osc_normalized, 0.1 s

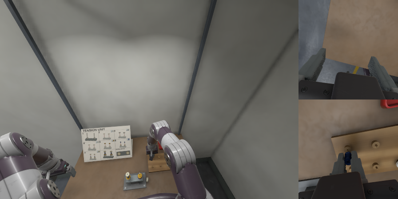R 461 -142 65, -1 0 -100, -13 -99 1, 15. L 380 429 237, 0 0 -100, 0 -100 0, 94. Base. Camera 30 -18 962, 81 -19 -56, -23 -97 0

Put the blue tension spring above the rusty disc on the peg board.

[0.000, 0.000, -0.026, 0.000, 0.000, 0.000, 0.81, 0.000, 0.000, 0.000, 0.000, 0.000, 0.000, -1.00, 0.000, 0.000, 0.000]
